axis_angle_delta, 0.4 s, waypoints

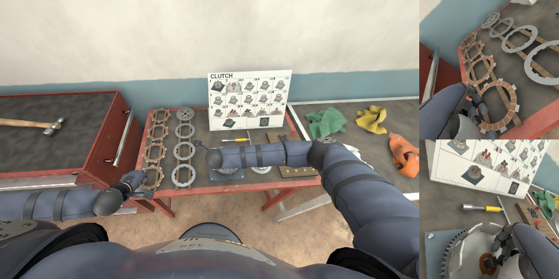R 457 -45 836, 1 -2 -100, 81 -59 2, 23, tips 16 20 107, 16 73 108, 6 43 74, -10 41 63, -22 40 57. L 306 294 843, 0 0 -100, -99 -15 0, 15, tips 17 -26 106, 17 -68 107, 6 -43 74, -10 -40 66, -22 -39 60. Base. Camera 122 6 1475, 58 5 -82, 8 -100 0

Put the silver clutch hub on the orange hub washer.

right position: 0.0 -0.1 7.2; gripper: 2.3; thumb: 0.0 0.0 0.0; index: 0.0 0.0 0.0; middle: 0.0 0.0 0.0; ring: 0.0 0.0 0.3; little: 0.1 0.0 0.2
left position: 0.0 0.0 0.0; gripper: 1.5; thumb: 0.0 0.0 0.0; index: 0.0 0.0 0.0; middle: 0.0 0.0 0.0; ring: 0.0 0.0 0.0; little: 0.0 0.0 0.0
base: 0.0 0.0 0.0
